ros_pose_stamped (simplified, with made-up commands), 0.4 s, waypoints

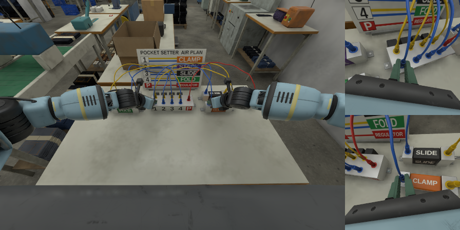R 624 -211 875, 64 24 -73, 34 -94 -1, 13. L 634 105 872, 64 -37 -67, -50 -87 1, 12. Base. Head 0 52. Camera 168 1 1339, 62 0 -79, 0 -100 0
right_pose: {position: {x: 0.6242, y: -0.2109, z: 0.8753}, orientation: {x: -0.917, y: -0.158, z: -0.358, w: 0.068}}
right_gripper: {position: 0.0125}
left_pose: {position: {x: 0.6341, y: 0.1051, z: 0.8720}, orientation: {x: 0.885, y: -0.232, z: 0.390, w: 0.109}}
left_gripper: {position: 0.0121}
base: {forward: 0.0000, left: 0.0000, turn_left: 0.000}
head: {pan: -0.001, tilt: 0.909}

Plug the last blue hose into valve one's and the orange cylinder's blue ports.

right_pose: {position: {x: 0.6238, y: -0.2137, z: 0.8500}, orientation: {x: -0.926, y: -0.159, z: -0.336, w: 0.064}}
right_gripper: {position: 0.0000}
left_pose: {position: {x: 0.6358, y: 0.1088, z: 0.8464}, orientation: {x: 0.894, y: -0.231, z: 0.370, w: 0.101}}
left_gripper: {position: 0.0004}
base: {forward: 0.0001, left: 0.0000, turn_left: 0.000}
